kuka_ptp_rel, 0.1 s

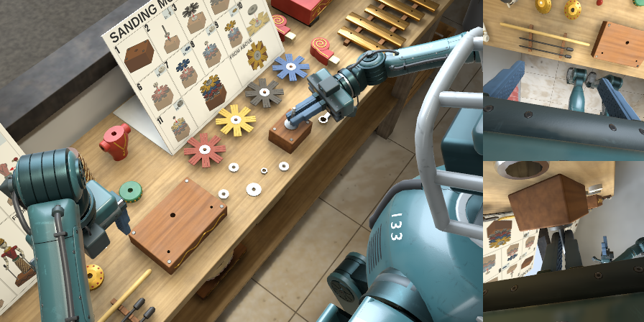R joints 59 75 -86 108 -9 32 -109, 441 -192 67, 35 90 -26, -93 36 -1, 7. L joints 111 60 -86 95 103 -111 38, 442 332 254, 0 0 -100, 0 -100 0, 110. Torso joints 255. Base. Camera 93 438 952, 34 -44 -83, -77 -63 2

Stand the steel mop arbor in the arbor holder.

R: PTP_REL {A1 -0.13, A2 -0.14, A3 0.01, A4 -0.24, A5 0.09, A6 0.09, A7 -0.19}
R: GRIP(0.0)
